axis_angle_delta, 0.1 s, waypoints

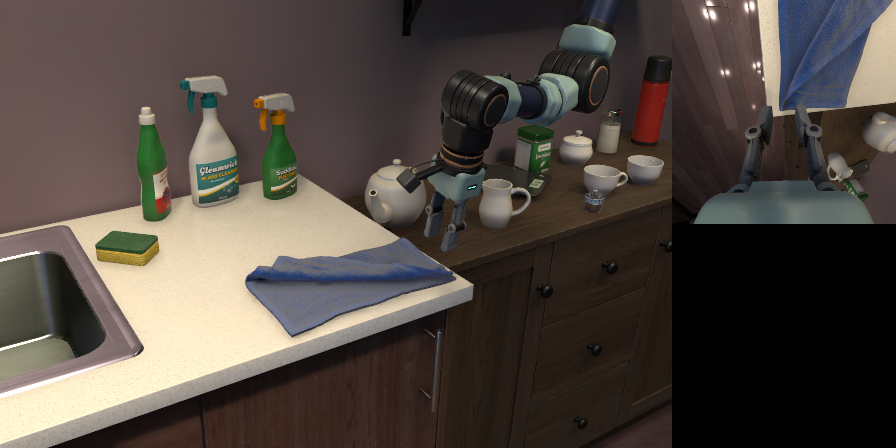R 456 77 1014, 1 -20 -98, 4 -98 20, 29. Base. Camera 1125 850 1496, -47 -78 -42, -85 52 0

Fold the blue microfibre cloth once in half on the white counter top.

position: 0.0 0.0 0.0; rotation: -0.98 -0.16 -0.08 0.3
base: 2.8 -1.2 0.0
